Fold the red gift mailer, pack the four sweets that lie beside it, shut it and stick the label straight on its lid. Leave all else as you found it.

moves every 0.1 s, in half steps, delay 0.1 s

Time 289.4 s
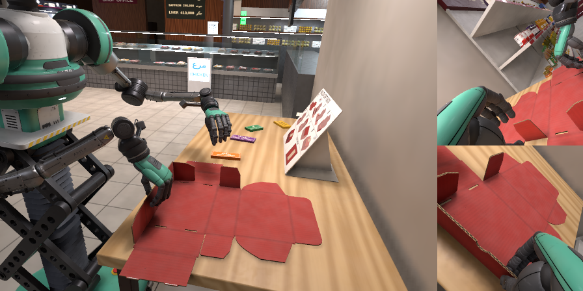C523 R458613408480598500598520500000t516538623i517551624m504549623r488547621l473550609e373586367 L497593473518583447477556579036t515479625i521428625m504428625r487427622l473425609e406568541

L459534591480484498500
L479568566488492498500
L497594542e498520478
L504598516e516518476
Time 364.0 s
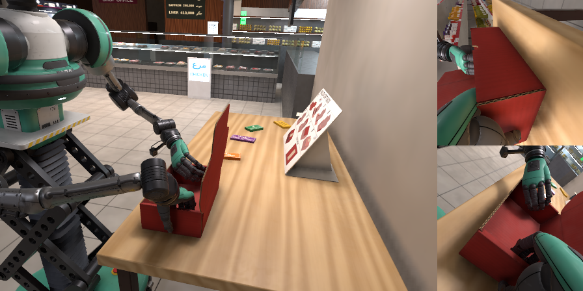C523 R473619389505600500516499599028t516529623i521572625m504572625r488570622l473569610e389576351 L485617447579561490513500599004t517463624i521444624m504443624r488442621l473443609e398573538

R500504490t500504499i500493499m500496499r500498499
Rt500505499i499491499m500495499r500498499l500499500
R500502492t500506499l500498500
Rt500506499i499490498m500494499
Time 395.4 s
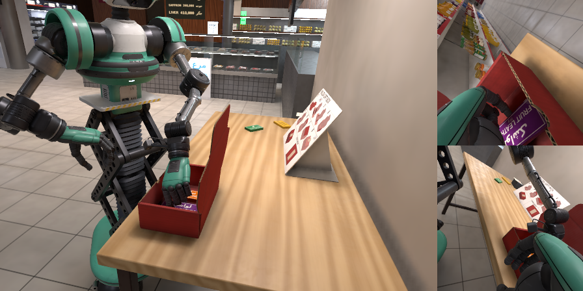C523 R416591418516598513576479562031t515524624i521570626m504570625r487571622l473572609e337571451 L475621409526597496520499598030t515485624i516424625m506455563r490458556l478459551e476552516

L501504502t500501500i500499500
Lt500501500i500498500
Lt500502500i500499500
Lt500502500i500498500
Lt500507500i500492500m500501504r500500503l500500502
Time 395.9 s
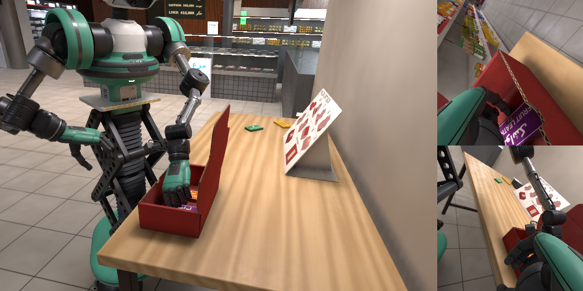C523 R416591418516598513576479562031t515524624i521570626m504570625r487571622l473572609e337571451 L475622409525597495520500598034t515488624i515421625m506455563r490458556l478459551e476552515

Lt500506500i500490500m500500506r500501504l500501503
Lt500504500i500491500m500500506r500503505l501502506
Lt500501500i500498500m500500506r500501505l500501503
L498482501i500502500m500501505r500500504
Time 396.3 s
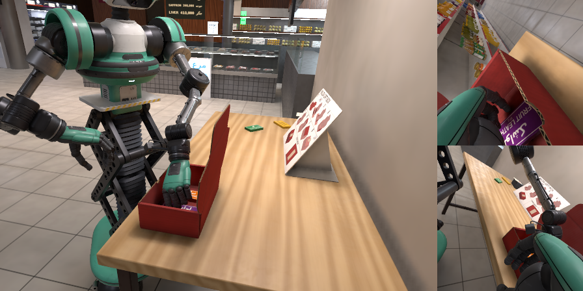C523 R416591418516598513576479562031t515524624i521570626m504570625r487571622l473572609e337571451 L475622409525597495520500598045t515493624i515411625m506456569r490460561l479460555e476552515

L498450501t500499500r500499503l500500502e530474503
L500428500m500500502r500500502e538462505
L501422502r500500502e535462504
L500422500l500500502e533456501
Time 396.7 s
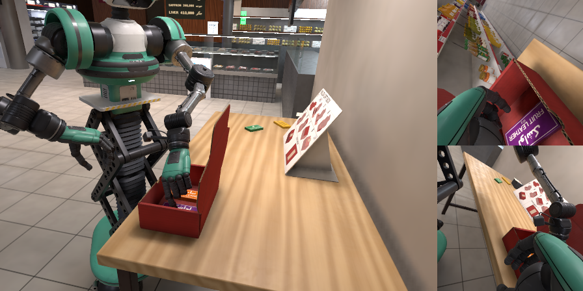C523 R416591418516598513576479562031t515524624i521570626m504570625r487571622l473572609e337571451 L475611409526597495520500598043t515493624i515413625m506457574r490459565l478460558e481548516

L499420498e529454498
L500438500e519468500
L498470501l501501501
hold
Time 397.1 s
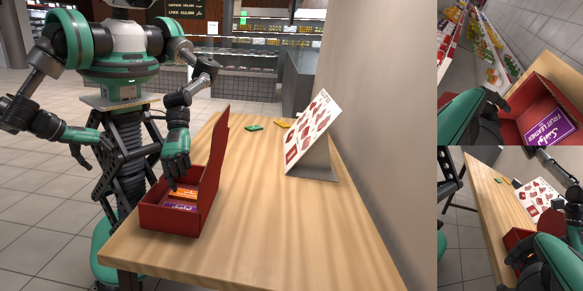C523 R416591418516598513576479562031t515524624i521570626m504570625r487571622l473572609e337571451 L475597409526597495520500598043t515493624i515413625m506457574r490459566l478460559e487540516

hold
hold
L510490550499494503500t500506500i500494500
L521480602498490504500t500508500i500493500
L532480628499486506500
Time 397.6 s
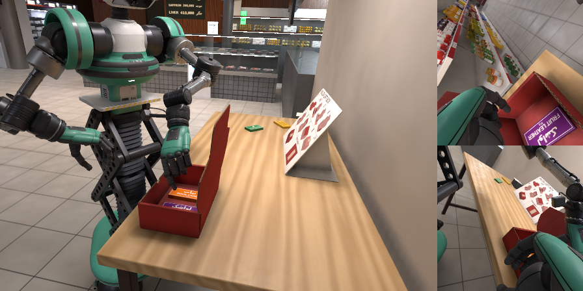C523 R416592418516598513576479562031t515524624i521570626m504570625r487571622l473572609e337571451 L475597412525597495519500598044t515494624i515412625m506456574r490459566l479461560e490540520

L534484629500486507500t500503500e570500610
L537490625501486506500e559496612
L539494624501486506500e548496616
L542498622501486506500e535496619
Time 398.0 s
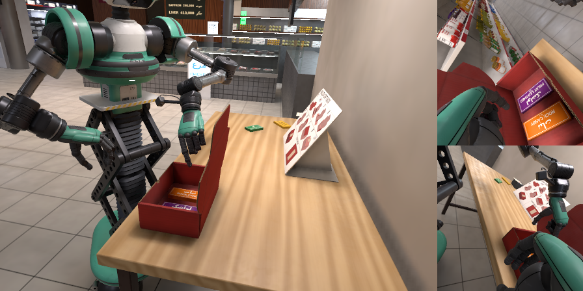C523 R417591419516598513576479562031t515524624i521570626m504570625r487571622l473572609e337571452 L482593439522598496509502600054t515500624i515406625m506456574r490459566l479461560e506541544

L548500621501486506500e526488623
L551504621501486506500
L553508620501486506500
L554510619500486504500
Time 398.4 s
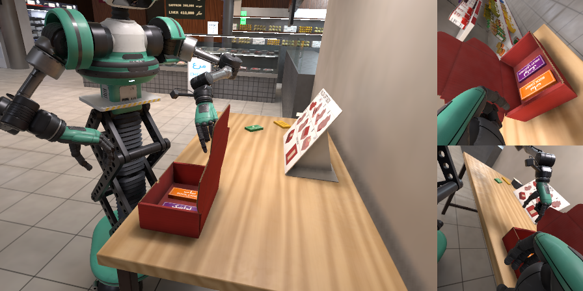C523 R416592418516598513576479562031t515524624i521570626m504570625r487571622l473572609e337571451 L491593465518598497498503600054t515500624i515406625m506456574r490459566l479461560e512539570

L556512618500486504500
L558514617501486506500
L558516614501486506500
L560516613500486504500
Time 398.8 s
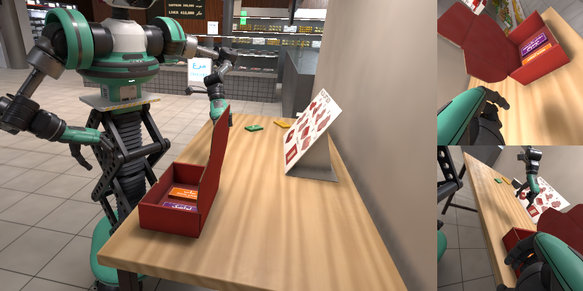C523 R416591418516598513576479562031t515524624i521570626m504570625r487571622l473572609e337571451 L503595490515599499488503599054t515500624i515406625m506456574r490459566l479461560e508533597

L558518614500486504500
L558518614501486506500
L557518613501486506500
L559518612500486504500
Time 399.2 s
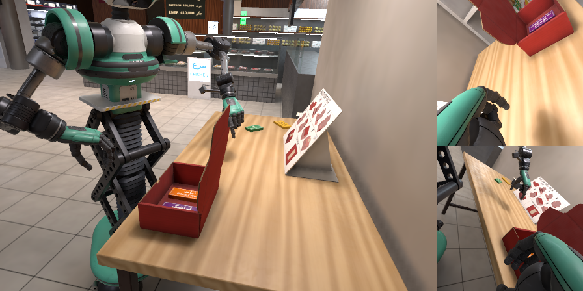C523 R416591418516598513576479562031t515524624i521570626m504570625r487571622l473572609e337571451 L516599514511599500478503597054t515500624i515406625m506456574r490459566l479461560e498522617

L558518614499486506500
L557516615499486506500e451460542
L555514616500486504500
L554512615500486504500
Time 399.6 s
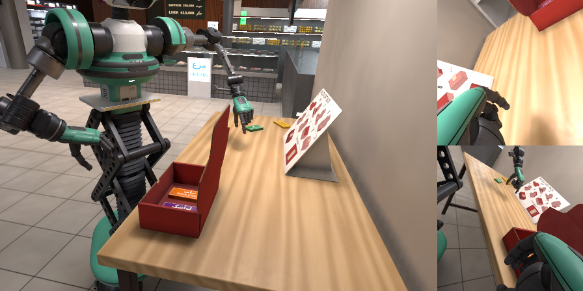C523 R416592418516598513576479562031t515524624i521570626m504570625r487571622l473572609e337571451 L528603538508600500468502595054t515500624i515406625m506456574r490459566l479461560e488512627

L551512617500486504500
L549508618500486504500
L545506620500488504500
L544504621499488506500
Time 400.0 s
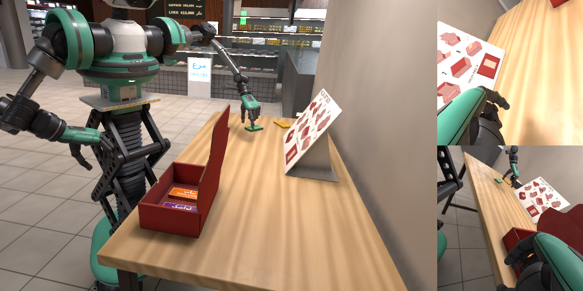C523 R416591418516598513576479562031t515524624i521570626m504570625r487571622l473572609e337571451 L539605563505600501458501591054t515500624i515406625m506456574r490459566l479461560e480507632

L539502621499486506500
L535498622500486504500
L531496615499488503500
L519496573499492503500
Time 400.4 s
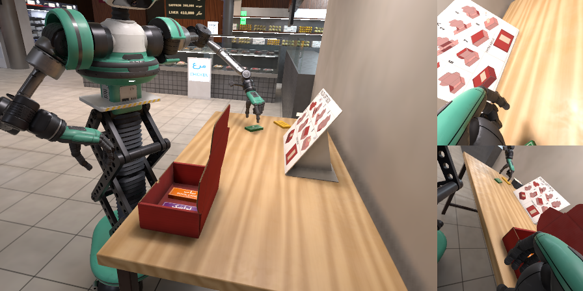C523 R416591418516598513576479562031t515524624i521570626m504570625r487571622l473572609e337571451 L547606589501600500449500586054t515500624i515406625m506456574r490459566l479461560e473510636

L507498526
hold
hold
hold
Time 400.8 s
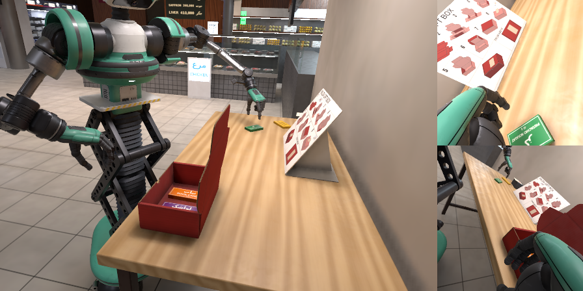C523 R416591418516598513576479562031t515524624i521570626m504570625r487571622l473572609e337571451 L550605599500600500446500584054t515500624i515406625m506456574r490459566l479461560e471511637

L508538502t500498500i500503500
L514574503t500497500i500504500l500500499
L512576504t500488501i500512501m500500498r500500498l500499498
L507556503t500499500i500502500m500500501r500501500l500499500
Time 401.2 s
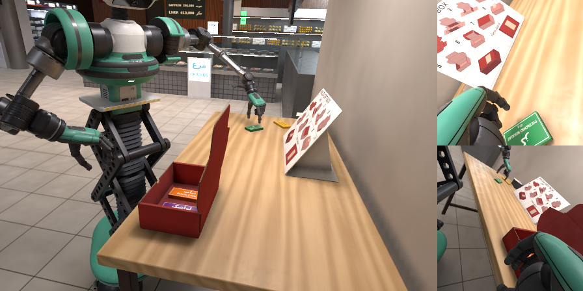C523 R416591418516598513576479562031t515524624i521570626m504570625r487571622l473572609e337571451 L551613599499600500446500584051t515499624i515409625m506456574r490459566l479461560e476515635

L501542502t500501500i500498500m500500501r500500501l500500501
L499534498r500500501
L499520498
hold
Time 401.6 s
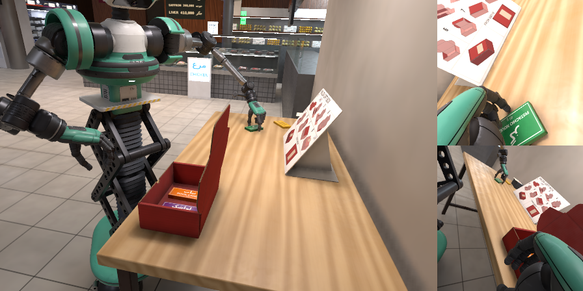C523 R416591418516598513576479562031t515524624i521570626m504570625r487571622l473572609e337571451 L552623599500600500446500584047t515496625i515411626m506456574r490460566l479461560e481519632

Li500498500
Li500497499
L499508503t500499500i500501500
L499502503t500497500i500504500
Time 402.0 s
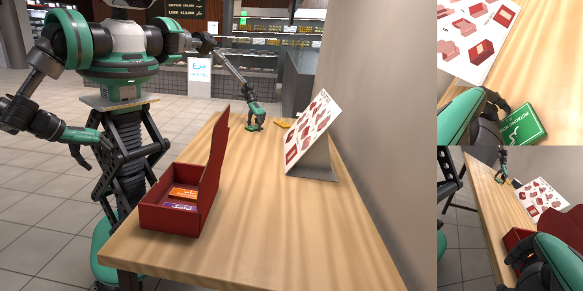C523 R416592418516598513576479562031t515524624i521570626m504570625r487571622l473572609e337571451 L552623599500600500446500584048t515497625i515412626m506456575r490460566l479461560e481519632

L498498504t500496500i500506500
L498496501i500505500
Lt500497500i500505500
Lt500497500i500505500
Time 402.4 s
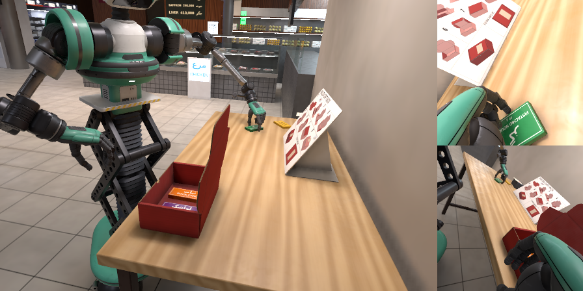C523 R417592418516598513576479562031t515524624i521570626m504570625r487571622l473572609e337571451 L552623599500600500446500584043t515494625i515416625m506456575r490460566l479461560e480519632

Lt500497500i500505500
Lt500497500i500505500
Lt500497500i500505500
Lt500497500i500505500
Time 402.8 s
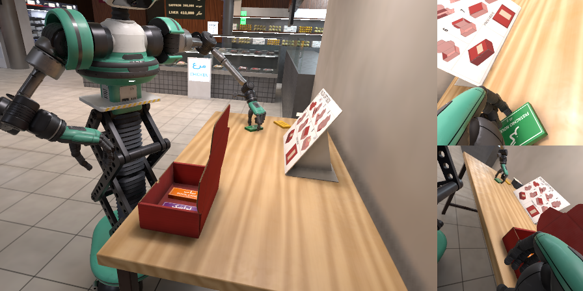C523 R416591418516598513576479562031t515524624i521570626m504570625r487571622l473572609e337571451 L552622599500600500446500584036t515490625i515422625m506456575r490460566l479461560e480518632

hold
Lt501487499i502513498m500500497r500500498l500500498
Lt502477497i503522495r500500497l501500497
L500498500t502474496i503525494m500500497r500500497
L500490500t502472495i503526493m500500497r500500497l501499497
L500478500i502526493m500500497r500500497
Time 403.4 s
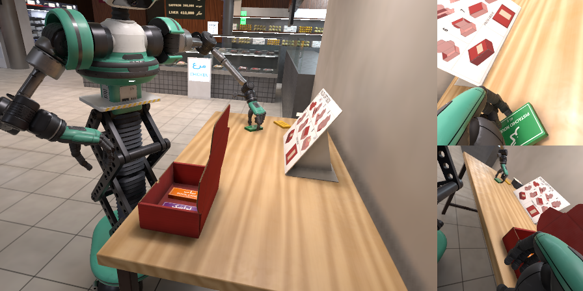C523 R416591418516598513576479562031t515524624i521570626m504570625r487571622l473572609e337571451 L552622599500600500446500584033t515488625i516424625m506456572r490460563l479461557e480518632

L500456500m500500497r500500497l500500498
L498440501m500500497r500500497l500500498
L498430501
L500432500500500500500m500500497r500499497l500499498
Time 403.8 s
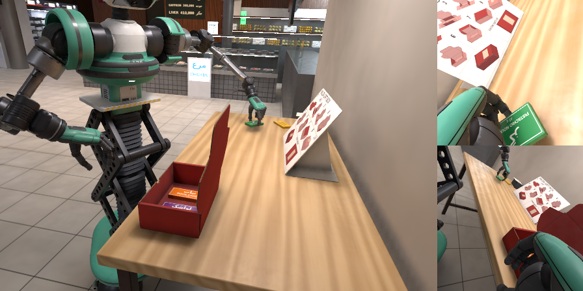C523 R417591418516598513576479562031t515524624i521570626m504570625r487571622l473572609e337571451 L552614599500600500446500584033t515488625i514424625m506456568r490460560l479460554e476515635

L500458500
L500486500m500500497l500499498
Lm500499498r499499499
hold
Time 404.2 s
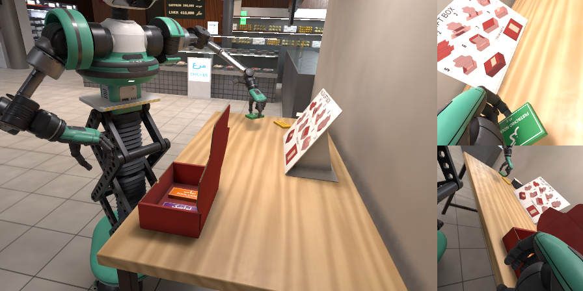C523 R416591418516598513576479562031t515524624i521570626m504570625r487571622l473572609e337571451 L552605599500600500446500584033t515488625i514424625m506456564r491459557l479459552e473512636

L498498492
L480496451500506500500t501473495r500499499l500499499
L460496407502512499500
L449494386502516499500
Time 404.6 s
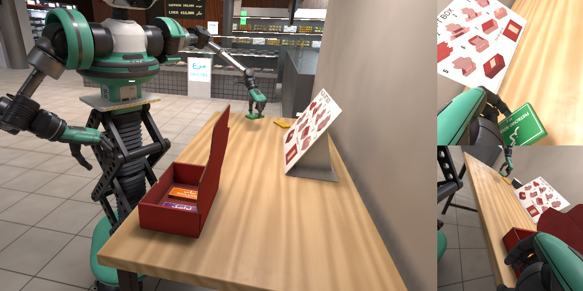C523 R417591419516598513576479562031t515524624i521570626m504570625r487571622l473572609e337571451 L550605595500600500447500585033t515488625i514424625m506455563r490458556l478459551e473511636

L447492383499516498500
L445490384499516498500
L445490384500514500500
L444490386500514500500e532498483
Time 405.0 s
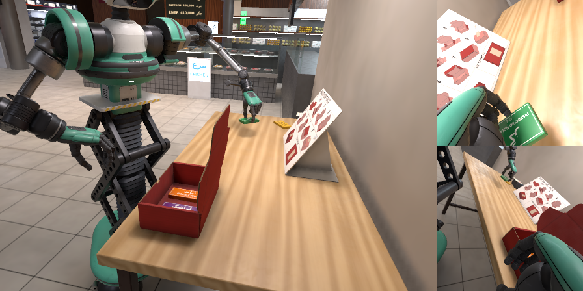C523 R416592418516598513576479562031t515524624i521570626m504570625r487571622l473572609e337571451 L539603571501600501457500590033t515488625i514424625m506455563r490458556l478458551e476507634

L444490386500514500500
L444488386499514498500
L443490387500512500500
L443488387499512498500
